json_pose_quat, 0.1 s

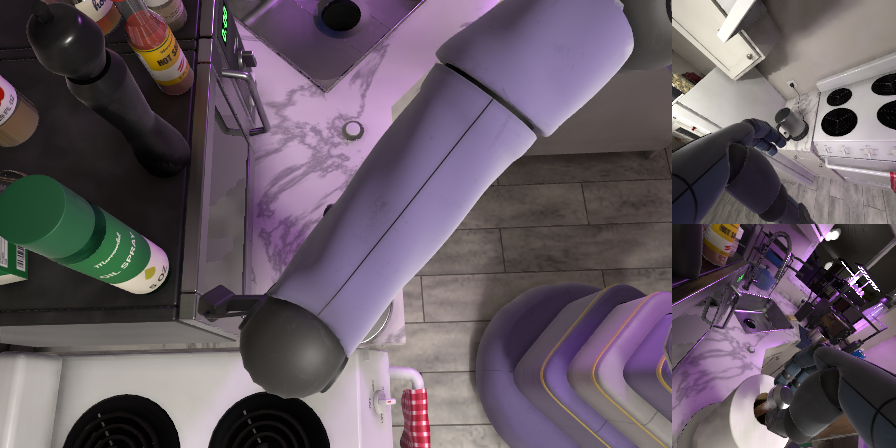R 385 -556 283, -2 0 -100, -92 -40 2, 25, tips 16 19 105, 26 59 106, 7 59 106. L 436 -49 511, 0 0 -100, -100 0 0, 83, tips 17 11 104, 26 -92 107, 7 -92 107. Camera 458 -449 800, -18 -25 -95, -69 72 -5
{"right": {"position": [0.385, -0.556, 0.283], "rotation": [0.006, 0.836, -0.549, -0.006], "gripper": 0.025, "thumb": [0.016, 0.019, 0.105], "index": [0.026, 0.059, 0.106], "middle": [0.007, 0.059, 0.106]}, "left": {"position": [0.436, -0.049, 0.511], "rotation": [0.000, 0.708, -0.706, -0.001], "gripper": 0.083, "thumb": [0.017, 0.011, 0.104], "index": [0.026, -0.092, 0.107], "middle": [0.007, -0.092, 0.107]}}

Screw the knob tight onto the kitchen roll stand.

{"right": {"position": [0.386, -0.557, 0.282], "rotation": [0.006, 0.681, -0.732, -0.004], "gripper": 0.010, "thumb": [0.018, 0.034, 0.102], "index": [0.026, 0.051, 0.103], "middle": [0.007, 0.055, 0.105]}}
